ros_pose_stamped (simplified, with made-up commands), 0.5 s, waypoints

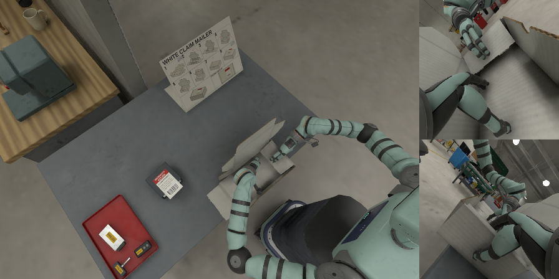R 487 -36 847, 2 33 -94, 5 94 33, 54, tips 13 9 106, 17 73 106, 3 77 105. L 523 90 813, 1 -3 -100, -29 96 -3, 81, tips 14 9 102, 18 -89 104, 3 -89 105. Base. Camera 462 416 1887, 27 -24 -93, -65 -76 0
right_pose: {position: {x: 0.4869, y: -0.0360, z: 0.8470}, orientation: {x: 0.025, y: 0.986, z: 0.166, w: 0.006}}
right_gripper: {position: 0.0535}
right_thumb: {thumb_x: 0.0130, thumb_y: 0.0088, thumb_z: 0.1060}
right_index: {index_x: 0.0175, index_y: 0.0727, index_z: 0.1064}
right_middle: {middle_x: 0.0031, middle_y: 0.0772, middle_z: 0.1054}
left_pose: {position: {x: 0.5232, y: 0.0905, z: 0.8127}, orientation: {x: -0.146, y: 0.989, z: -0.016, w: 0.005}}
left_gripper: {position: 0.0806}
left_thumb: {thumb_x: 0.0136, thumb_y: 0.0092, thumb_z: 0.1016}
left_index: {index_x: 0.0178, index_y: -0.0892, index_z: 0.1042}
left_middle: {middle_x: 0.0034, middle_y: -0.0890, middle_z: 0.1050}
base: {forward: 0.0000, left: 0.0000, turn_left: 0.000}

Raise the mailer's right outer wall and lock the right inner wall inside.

right_pose: {position: {x: 0.4877, y: -0.0389, z: 0.8346}, orientation: {x: 0.025, y: 0.997, z: 0.072, w: 0.002}}
right_gripper: {position: 0.0508}
right_thumb: {thumb_x: 0.0130, thumb_y: 0.0103, thumb_z: 0.1053}
right_index: {index_x: 0.0174, index_y: 0.0705, index_z: 0.1055}
right_middle: {middle_x: 0.0031, middle_y: 0.0742, middle_z: 0.1054}
left_pose: {position: {x: 0.5225, y: 0.0928, z: 0.7992}, orientation: {x: -0.141, y: 0.990, z: -0.005, w: -0.001}}
left_gripper: {position: 0.0705}
left_thumb: {thumb_x: 0.0098, thumb_y: 0.0050, thumb_z: 0.1025}
left_index: {index_x: 0.0178, index_y: -0.0890, index_z: 0.1043}
left_middle: {middle_x: 0.0063, middle_y: -0.0793, middle_z: 0.1072}
base: {forward: -0.0001, left: 0.0000, turn_left: 0.000}
